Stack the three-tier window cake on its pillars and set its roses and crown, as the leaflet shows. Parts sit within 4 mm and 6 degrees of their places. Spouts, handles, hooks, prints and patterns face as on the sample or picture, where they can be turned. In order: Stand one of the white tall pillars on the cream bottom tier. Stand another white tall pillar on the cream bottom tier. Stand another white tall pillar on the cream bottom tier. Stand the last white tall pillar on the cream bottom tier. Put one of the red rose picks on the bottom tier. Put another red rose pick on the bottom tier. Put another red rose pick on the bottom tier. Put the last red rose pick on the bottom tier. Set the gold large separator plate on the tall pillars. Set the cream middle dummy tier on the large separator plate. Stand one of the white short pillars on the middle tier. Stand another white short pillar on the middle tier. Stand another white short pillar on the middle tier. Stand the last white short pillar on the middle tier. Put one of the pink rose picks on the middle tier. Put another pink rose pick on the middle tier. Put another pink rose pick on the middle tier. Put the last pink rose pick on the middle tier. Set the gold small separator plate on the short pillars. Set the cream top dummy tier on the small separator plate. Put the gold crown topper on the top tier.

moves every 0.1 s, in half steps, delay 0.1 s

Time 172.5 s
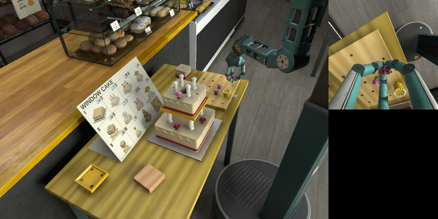C541 R579680518500600500512500401010t500489652i512507652m486508652e610615441

R459422441498476499500
R454428432498476499500
R451432429496476498500
R450436426496476498500
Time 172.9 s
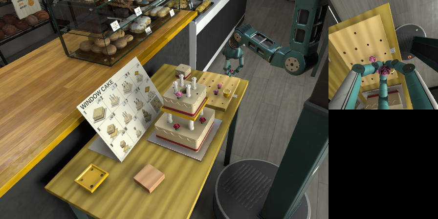C541 R570664506501600500529500404010t500489652i512507652m486508652e615614437

R450438426496478498500
R449442425496480498500
R447442425496482498500
R445442424496484498500
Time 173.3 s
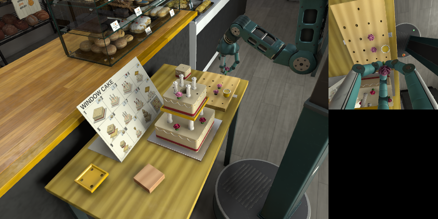C541 R560651490503600499543498410010t500489652i512507652m486508652e618614441

R445442424496488498500
R444444421496488498500
R444446421496488498500
R442448420496482498500
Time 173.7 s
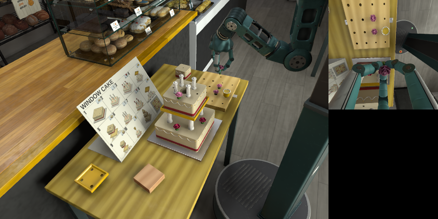C541 R549639474504600498552496415010t500489652i512507652m486508652e609615448

R442450420496476498500
R444452421496470498500
R446458422496466500500
R446464422496466500500
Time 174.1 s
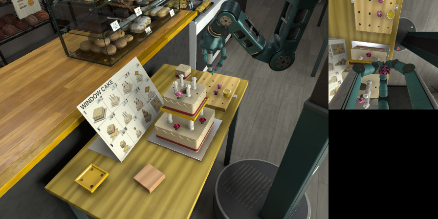C541 R536628455506600497569494428010t500489652i512507652m486508652e593614448

R448470423496468500500
R449482425496474500500
R451498429496478498500
R462520445496484498500
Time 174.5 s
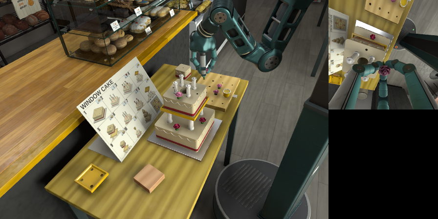C541 R527624441507600497581492442010t500489652i512507652m486508652e581612443

R477536465497486501500
R490536484497492501500
R498524495497494501500
R500512500
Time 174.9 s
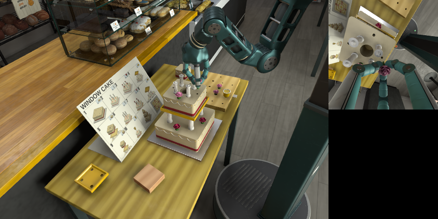C541 R522630434508600496586491450010t500489652i512507652m486508652e583612442

hold
hold
hold
hold
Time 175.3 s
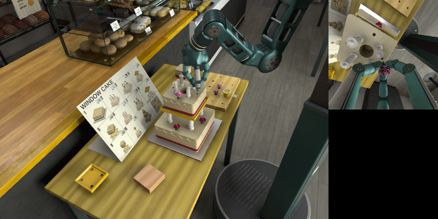C541 R522631434508600495586491450010t500489652i512507652m486508652e583612442

hold
R498504504500500496500
R496510505499500493500
R496512505
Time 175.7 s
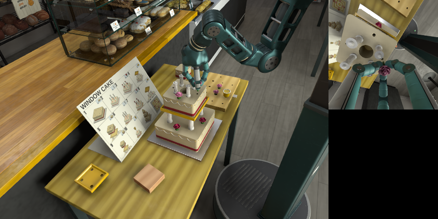C541 R522632435510599495586489450010t500489652i512507652m486508652e582612443

R497514501
R500516500
R500518500
R502520501
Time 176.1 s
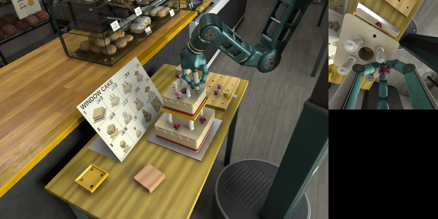C541 R521635435511599495586488450010t500489652i512507652m486508652e584612443

R502520501
R500514500
hold
hold
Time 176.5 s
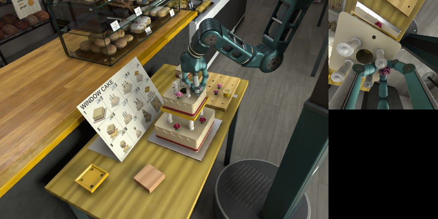C541 R521638435511599495586488450010t500489652i512507652m486508652e585613443

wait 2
Rt500504498i495497498m505497498
Rt500501500i499500500m501500500
Rt500499500i501500500m499500500
Rt500498500i501501500m499501500
Rt500498499i502501499m498501499
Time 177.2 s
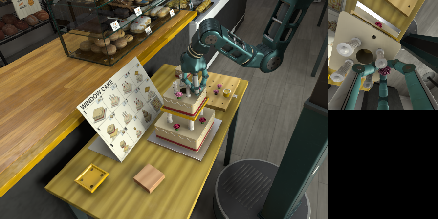C541 R521638435511599495586488450014t500488652i514508652m485509652e585613443

Rt500497500i502501500m498501500
Rt500489500i508504500m492504500
Rt500488500m492505500
Rm495503500
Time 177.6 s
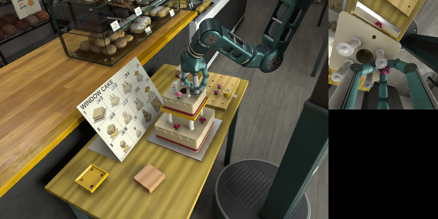C541 R521638435511599495586488450024t500481652i518510652m481511652e585613443

Rt500496500i503502500
hold
hold
R500496500
R500488500
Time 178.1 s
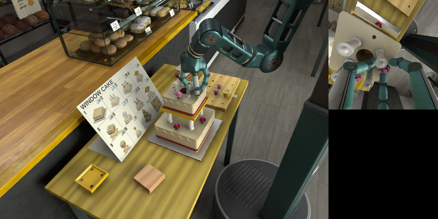C541 R521638435511599495586488450035t500475652i522513652m477513652e585613443

R500474500
R500458500
R502446505500504500500t500498500i501501500m499500500
R507440514502510501500
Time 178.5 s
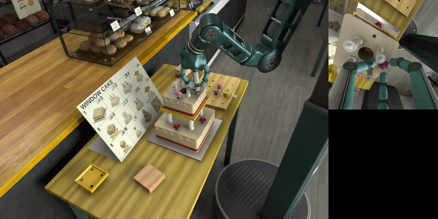C541 R521632435510599495586488450035t500474652i522513652m477513652e581611442

R516452532504516500500
R521476545504516500500
R515494534
R508500515500502500500
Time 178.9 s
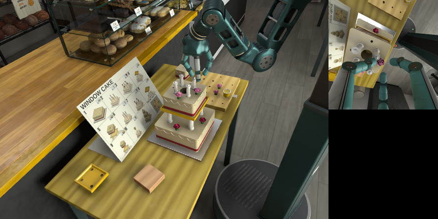C541 R525624442509599496580490441037t500473652i523513652m477513652e580611444

hold
hold
hold
hold
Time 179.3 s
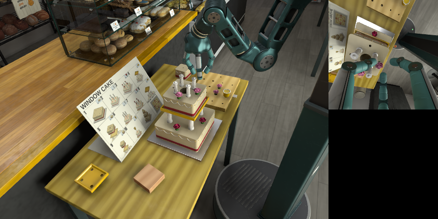C541 R525624443509599496580490441037t500473652i523513652m477513652e580611444

R506506511500504500500
R512516526502508501500
R524528549502514501500
R535538567504520502500
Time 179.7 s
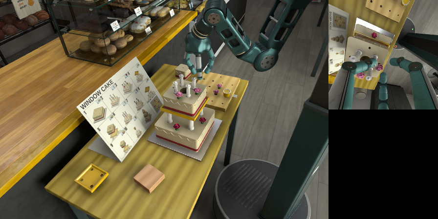C541 R527627448509600496577491437037t500473652i523513652m477513652e584613446

R544546582504524502500
R546550587504526502500
R546550587504526502500
R546552587504526502500
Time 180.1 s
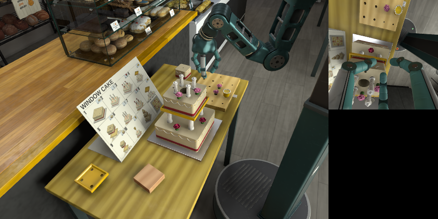C541 R536637465507600496564493424037t500473652i523513652m477513652e598615449

R546552587505526503500
R546552587505528503500
R544552586505526503500
R544554586504526502500
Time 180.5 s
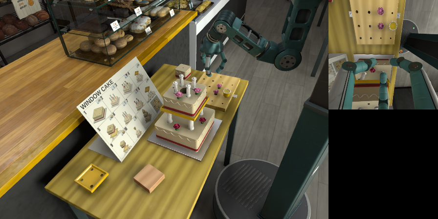C541 R545647481505600497550495414037t500473652i523513652m477513652e608615448

R543560584504526502500
R542564581504526502500
R539568578505526503500
R536574574505526504500
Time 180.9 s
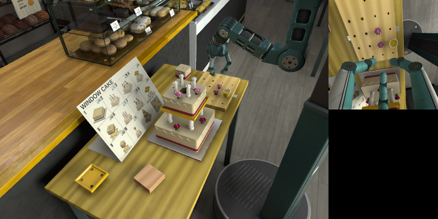C541 R554659499503600498533497406037t500473652i523513652m477513652e610615445

R531582565503526503500
R527588556504526502500
R517586539504524502500
R510578522504520502500
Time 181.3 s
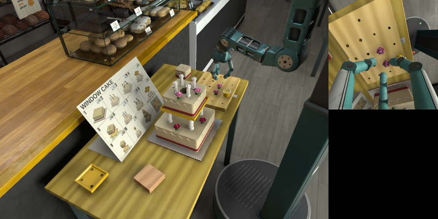C541 R561679512500600499513499401037t500473652i523513652m477513652e607615447

R502566510
R499554502
R498536499
R500522500
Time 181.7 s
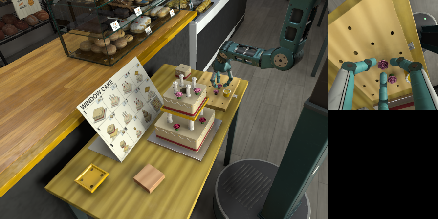C541 R561690513500600500508500400037t500473652i523513652m477513652e606615449

R499510502
hold
R500500500
hold
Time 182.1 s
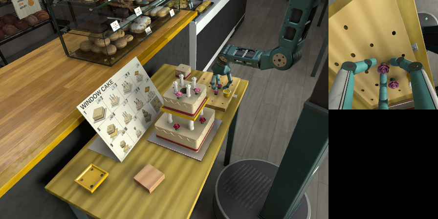C541 R561692513500600500509500400037t500473652i523513652m477513652e605615449

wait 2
Rt500504500i496498500m503498500
hold
Rt500504500i496498500
Rt500504500i496498500m503498500
Rt500504500i496498500m503498500
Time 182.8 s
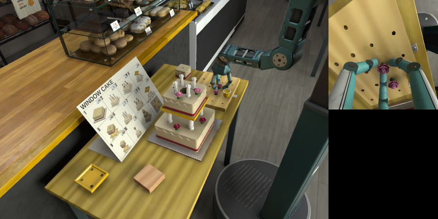C541 R561692513500600500509500400029t500477652i519511652m480512652e605615449

Rt500504500i496498500
Rt500504500i496498500m503498500
Rt500504500i496498500m503498500
Rt500504500i496498500
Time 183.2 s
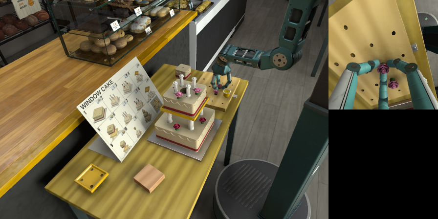C541 R561692513500600500509500400021t500482652i515509652m483510652e605615449

Rt500504500i496498500m503498500
Rt500504500i496497500m503498500
Rt500504500i496497500m504498500
Rt500501499i498499498m502499499
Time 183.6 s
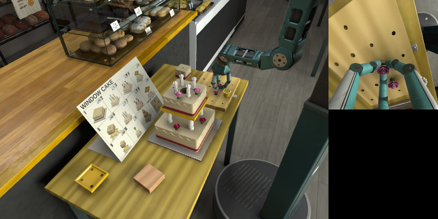C541 R561692513500600500509500400014t500486652i512507653m485509653e605615449

Rt500504498i494496496m506497497
Rt500507496i490494493m510494494
Rt500508496i489494494
R500486500
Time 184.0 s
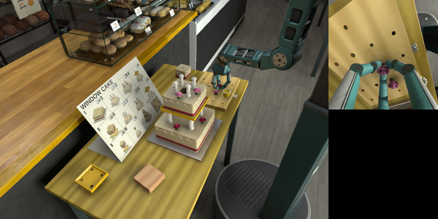C541 R561692513500600500509500400011t500487652i511506652m486508652e605615449

R500460500
R497434497500498500500t500504498i493496497m506497497
R494416493498492499500
R486408483498486499500i493496496m507496497
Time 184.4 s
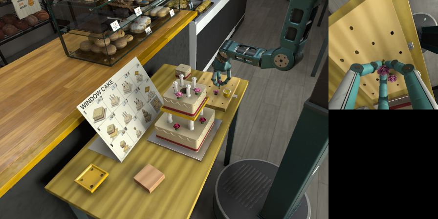C541 R561682513500600500510500400011t500487652i511506652m486508652e607615447

R478406468498484499500t500505497i491495495m508495496
R466408454496484498500t500506497i490494494m509495495
R459416446496484498500t500507497
R452426438496482498500
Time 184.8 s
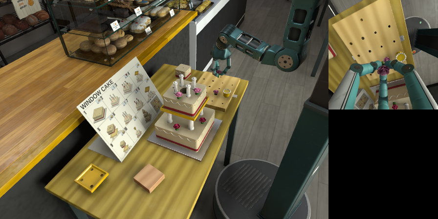C541 R555663505501600499521499402011t500487651i511506652m486508652e608615447

R448434432496482498500
R446440426496484498500
R443446423496484498500
R439452421495484497500
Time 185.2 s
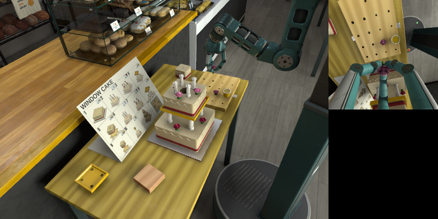C541 R545649491502600498533497406011t500487651i511506652m486508651e604615450

R439456419494484499500
R437460418496484500500
R438462416496484500500
R439464419496484498500
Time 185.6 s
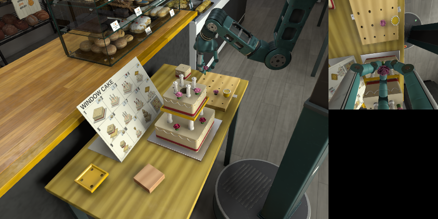C541 R531639472503600496545494411011t500487651i511506652m486508651e593614451

R440468419496484498500t500504498i494496497m506496497
R447472429496486500500
R457478440496488500500
R467482456496490500500
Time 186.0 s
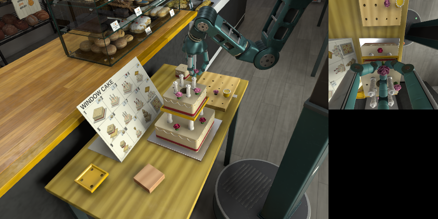C541 R520633456505600494554492416011t500487651i511506652m486508652e581612448

R480488471
R489494486
R496498494500498500500
hold
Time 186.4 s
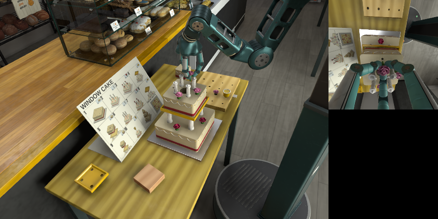C541 R517631452505600493556491418011t500487651i511506652m486508652e577610446

hold
hold
hold
R501510503499500502500
R502520505500500504500
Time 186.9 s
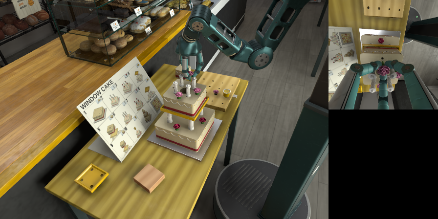C541 R517632452505600493557492418011t500487651i511506652m486508652e578611446

R503522503
R502520501
R500522500
R500526500
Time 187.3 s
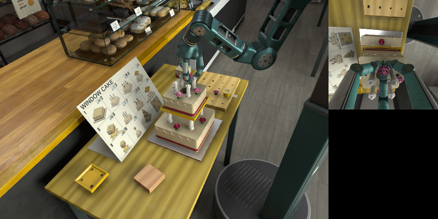C541 R517637453503600493557493418011t500487651i511506652m486508652e581612447

R500518500
hold
hold
hold
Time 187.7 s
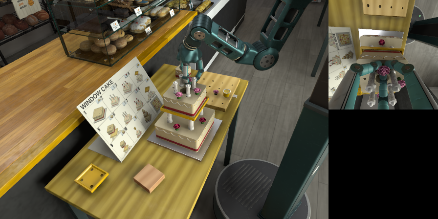C541 R517639453503600493557493418011t500487651i511506652m486508652e583612447

hold
Rt500502499i497498498m503498498
Rt500500501i499500500m501500500
Rt500499500i501500500m499500500
Rt500498500i501501500m499501500
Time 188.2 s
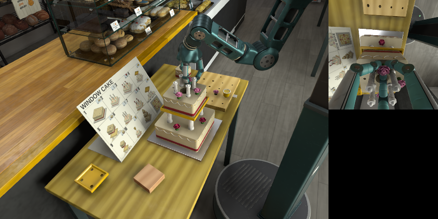C541 R517639453503600493557493418014t500486652i512507653m485509652e583612447

Rt500498499i502501499m498501499
Rt500497500i503501500m498501500
Rt500491500i509505500m492504500
Rt500491501i509505501m493504501
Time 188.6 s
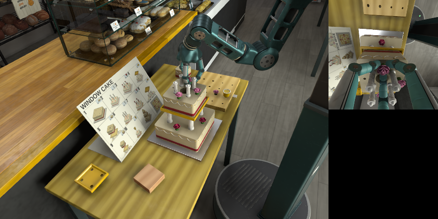C541 R517639453503600493557493418021t500482652i515509652m483510652e583612447

Ri507504500
Rt500497500
Rt500497500
hold
R500494500
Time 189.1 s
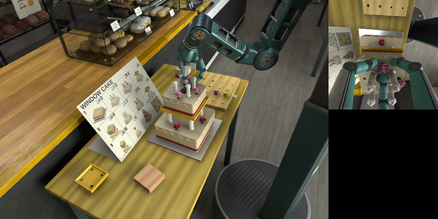C541 R517639453503600493557493418035t500474652i522513652m477513652e583612447

R500484500
R499472502
R499462502
R506460507500506500500i501501500
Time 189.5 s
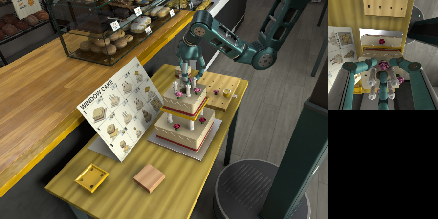C541 R517634453503600493557493418036t500473652i522513652m477513652e580611447

R514470517500512500500
R528490535503520499500
R542510552503530497500
R552524564503536499500
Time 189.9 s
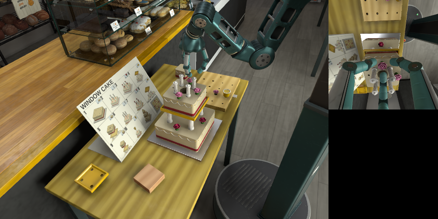C541 R523631461502600494542494409036t500473652i523513652m477513652e581612448

R555532567503538499500
R553536566503538499500
R551538566503538497500
R549540565503538497500
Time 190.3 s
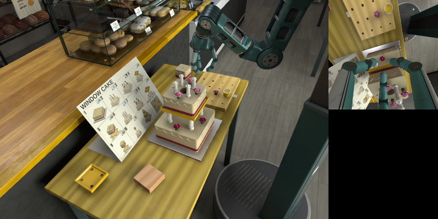C541 R533638474501600495519495402036t500473652i523513652m477513652e591614451

R550544563503538497500
R548548562504538500500
R547554559504538500500
R543558555504538500500
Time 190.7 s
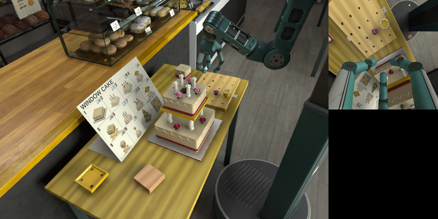C541 R543648487501600496491496401036t500473652i523513652m477513652e599615451

R540566552503538499500
R534572545503538499500
R531578538504538500500
R525582531504538500500
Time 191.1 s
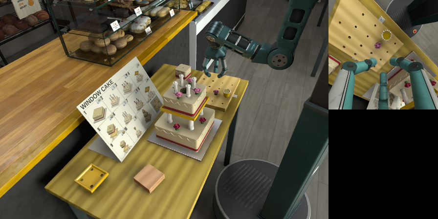C541 R551663496500600498464498407036t500473652i523513652m477513652e602615451

R520586524504538500500
R512586517504538500500
R507582510502536501500
R504572506502526501500
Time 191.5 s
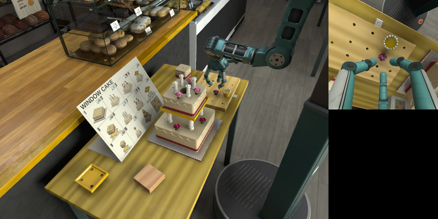C541 R554681500500600499440500420036t500473652i523513652m477513652e599615453

R501560503502514501500
R500544500
R498530499
R498516499
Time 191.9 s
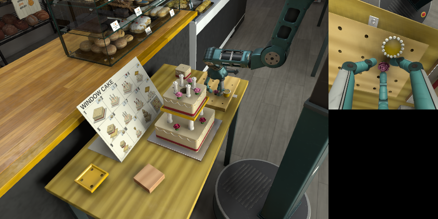C541 R554691501500600500435500424036t500473652i523513652m477513652e597615454

hold
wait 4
R502500501
R502500501500498500500t500502500i498499500m502499500
Rt500504500i496498500m504498500
